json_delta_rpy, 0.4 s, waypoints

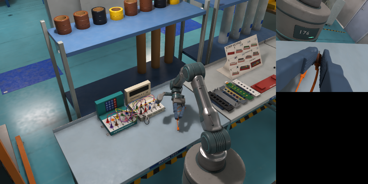R 406 -72 119, -72 54 -43, 52 84 17, 11. Base. Camera -483 817 1347, 65 -42 -63, -57 -82 -3

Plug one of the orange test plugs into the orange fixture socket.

{"arm": {"position": {"x": 76.9, "y": 91.4, "z": 74.8}, "rotation": {"roll": -5.4, "pitch": -10.6, "yaw": 2.0}, "grip": 0.00}}
